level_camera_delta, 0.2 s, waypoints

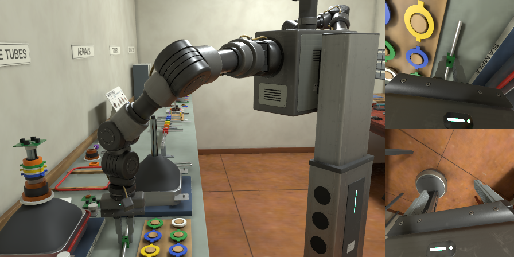R 471 203 1736, 0 100 0, 72 -1 70, 110. L -188 491 827, 0 100 -1, -99 0 -10, 17. Base. Camera 516, 0 23 97, 100 2 0

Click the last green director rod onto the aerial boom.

R500500500 L500483500500500500483 B500500500
